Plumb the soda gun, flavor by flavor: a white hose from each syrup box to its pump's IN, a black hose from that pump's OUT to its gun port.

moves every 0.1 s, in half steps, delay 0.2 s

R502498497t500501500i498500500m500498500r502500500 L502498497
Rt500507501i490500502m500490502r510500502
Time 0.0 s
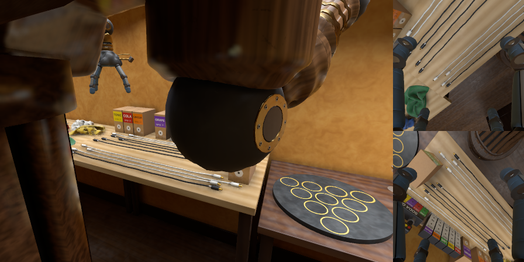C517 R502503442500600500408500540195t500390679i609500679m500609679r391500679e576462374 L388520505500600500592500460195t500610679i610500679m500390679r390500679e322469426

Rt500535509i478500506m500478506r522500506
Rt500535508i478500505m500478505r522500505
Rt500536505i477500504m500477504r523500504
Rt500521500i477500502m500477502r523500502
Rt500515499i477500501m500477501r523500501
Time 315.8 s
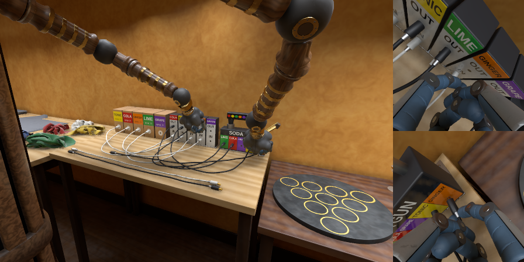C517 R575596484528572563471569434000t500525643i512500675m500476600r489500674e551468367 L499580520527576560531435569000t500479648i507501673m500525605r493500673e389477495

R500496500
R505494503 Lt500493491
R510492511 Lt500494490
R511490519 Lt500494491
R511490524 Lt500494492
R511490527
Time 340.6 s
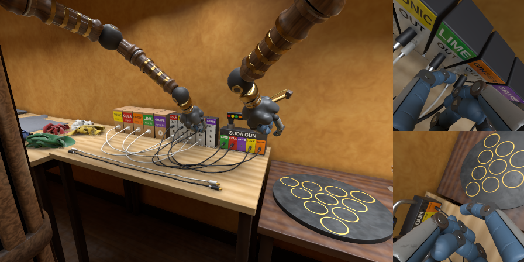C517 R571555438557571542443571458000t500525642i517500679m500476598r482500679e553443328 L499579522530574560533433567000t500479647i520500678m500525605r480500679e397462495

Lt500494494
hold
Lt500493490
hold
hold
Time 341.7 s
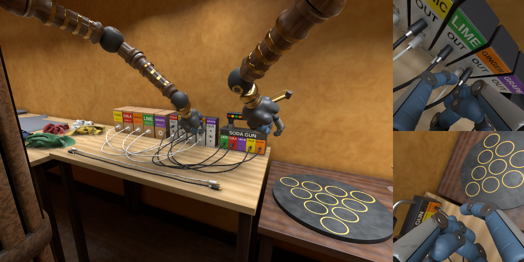C517 R571555438557571542443571458000t500525642i517500679m500476597r482500679e553443328 L498580519528572564529430565000t500479647i512500676m500525605r489500676e398464494

hold
Lt500493491
Lt500493490r518499488
Li482500488
Lt500494492
hold
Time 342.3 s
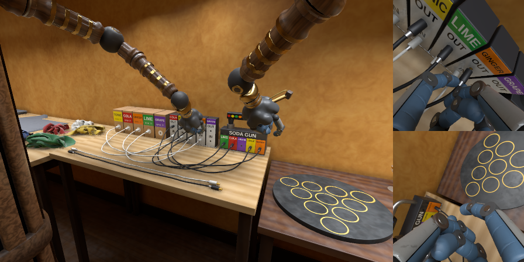C517 R571555438557571542443571458000t500526642i517500679m500476598r482500679e553443328 L498580519528572564529430565000t500479647i511500675m500524605r489500675e398464494

hold
L501496503
L504496508
L507492514
L509490523
L509490530
L508490532
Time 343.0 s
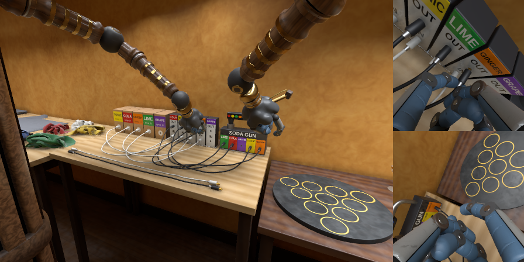C517 R571555438557571542443571458000t500525641i517500679m500476598r482500679e553443328 L499580520528572563530431566000t500479646i511496675m500524606r489497675e399464493

L506490530
L506492530
L505492529
L505492529t500494494
R497498501 L504490524t500494495
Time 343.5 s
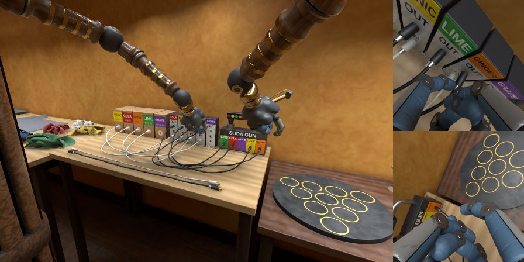C517 R571555438557571542443571458000t500526642i517500679m500476598r482500679e553443328 L501579522528572563530431566000t500479647i511491674m500525605r489491674e399464493

L501490524
L501490524
L501490524
L502488525
L502488523
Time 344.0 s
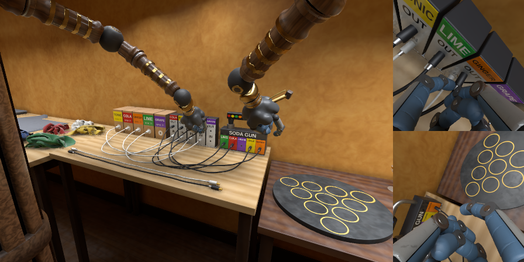C517 R571555438557571542443571458000t500525641i517500679m500476598r482500679e553443328 L501579522528573562530431566000t500479648i511489674m500524606r489490674e399464493

L498494513
L493500500
L490504489e507504493
L489508483e511504490
Rm500500510 L490504486e506506494
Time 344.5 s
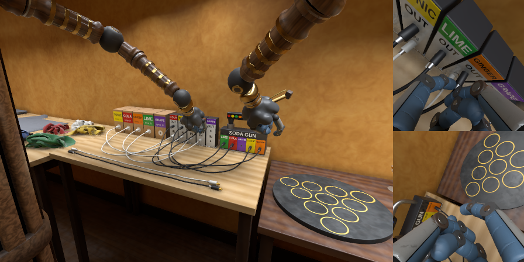C517 R571555439557571542443571458000t500526642i517500679m500476598r482500679e553443328 L500579521528572563529431566000t500480650i511495674m500525606r489495675e399464493

hold
Lt500493490i482500488r518499488
Lt500493490
hold
hold
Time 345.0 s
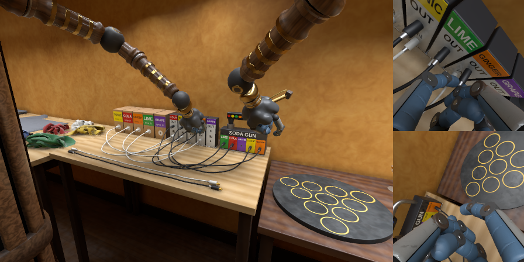C517 R571555439557571542443571458000t500525641i517500679m500476598r482500679e553443328 L499580520528572564529430565000t500479647i511499675m500524606r489500675e399464493

Lt500496496i491500493r509500494
Lt500490486i509500500r491500501
hold
Li509499500r491499500
Li506500502r494500501
Lt500491486i500500503r499500502
Lt500491486i495501501m500502507r503500502
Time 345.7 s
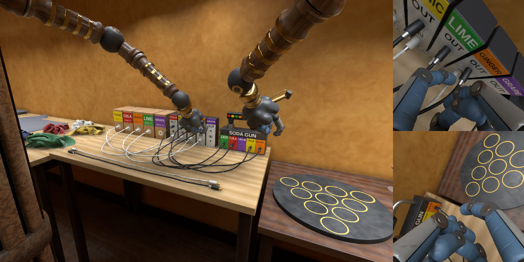C517 R571555438557571542443571458000t500525642i517500679m500476597r482500679e553443328 L499580519528572564529430565000t500478645i520499674m500524605r480500675e399464493

Li494501501r505500501
Li498500502r503500501
Lt500491488
Lt500491489r500500501
hold
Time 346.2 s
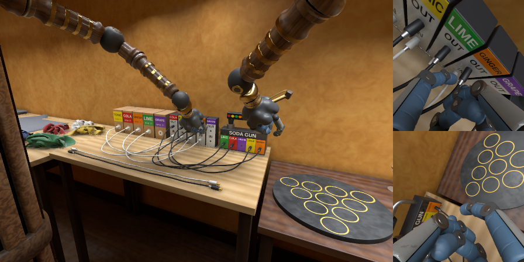C517 R571555438557571542443571458000t500526642i517500679m500476598r482500679e553443328 L499580519528572564529430565000t500478645i518500679m500525605r482500678e399464493

Li499500500m500501508
hold
L497498501t500491486
hold
L496498499
Lt500491488m500501507
Lm500501507
Lt500491489
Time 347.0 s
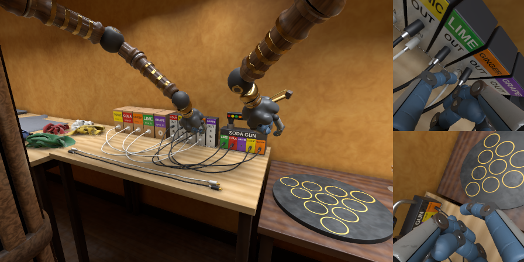C517 R571555438557571542443571458000t500526641i517500679m500476598r482500679e553443328 L499580520528572564529430565000t500478645i517500679m500524604r483500679e399464493

R496498499500502500500 L497494498
R479504498497508505500 L493474488
R462510496494514513500 L488452475t500491486
R453514495493518514500 L474444452
R451514494493520514500 L458450432500498500500e494464513
R450514496493520514500 L436464437502490501500t500491488
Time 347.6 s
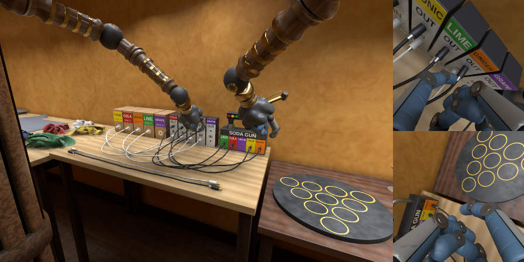C517 R565558438555576534434565462000t500526642i517500679m500476597r482500679e554444332 L496572514529572563529430565000t500478644i517500679m500524605r483500679e397459496

R453516495493520514500 L416478452502480501500
R453516495492520516500 L400494470502474501500t500491489
R454514496492520516500 L392504489503470502500e475514512
R453514498493518514500 L391508495503468502500e476516511
R453516495493518514500 L391508495503468502500t500491486e471520512
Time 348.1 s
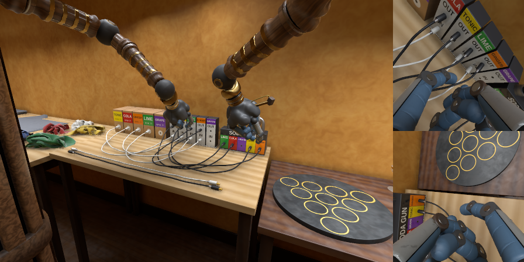C517 R552563436548586519419552472000t500526641i517500679m500476598r482500679e555450340 L474567503517571568518429568000t500478645i517500679m500524605r483500679e390456501

R453514495492520516500 L389506494503468502500e468520512
R453512495493520514500 L388506496503468502500
R451512494496520507500 L390506497503468502500t500492488
R448512495498522499500 L391508495505466503500
R446514495499524494500 L390508497505466503500t500491489
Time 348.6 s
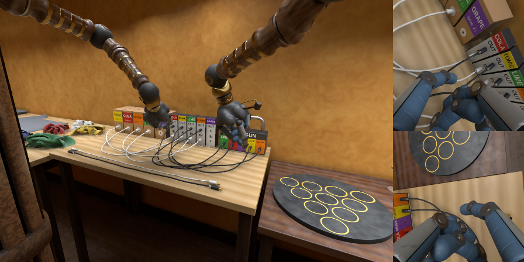C517 R540567434540592506410540485000t500526642i517500679m500476597r482500679e554457346 L444568502497569572498428569000t500478644i517500679m500524604r483500679e379461506

R447514494498524492500 L388508496503468502500e455524511
R447512494499524490500 L390506497503468502500t500491488e449520512
R448512495498524492500 L390506497503468502500t500491486e446524510
R447512497498524492500 L390508497503468502500e440528508
R448514495498524492500 L390508497503468502500e437524509
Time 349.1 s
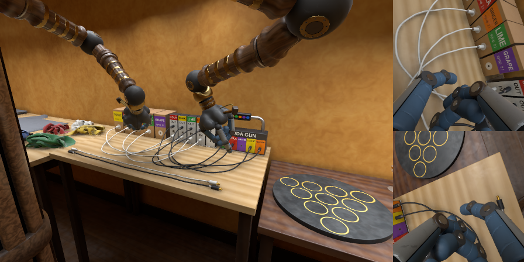C517 R526571433546589496411546505000t500526641i517500679m500476598r482500679e551472356 L414570502476567570479426564000t500478645i517500679m500524605r483500679e365467509

R450516496500524493500 L390506497503466502500t500492488
R453518495500524493500 L390506497503468502500
R456522495498522489500 L391508498503468502500t500491489m500501507e451492509
R456526495496520488500e470542557 L391510498503468502500e457484510
R460528495495514485500e476524577 L395516500503468502500t500491488e440502504
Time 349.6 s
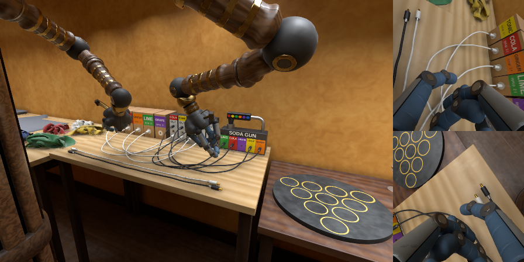C517 R513576431550585485418552524000t500526642i517500679m500476597r482500679e544487367 L384572501456565562463424553000t500478645i517500679m500524604r483500679e347471512

R463528498493508478500e475512593 L396528499503468502500t500491487e429520499
R465528499491504477500e469510599 L405534500503468502500t500492486
R467530500491504477500e463512593 L416540500502470504500t500492487
R469534496492504480500e456522581 L426546499502472504500
R472536496492504480500e452518584 L429550499502472504500t500492489
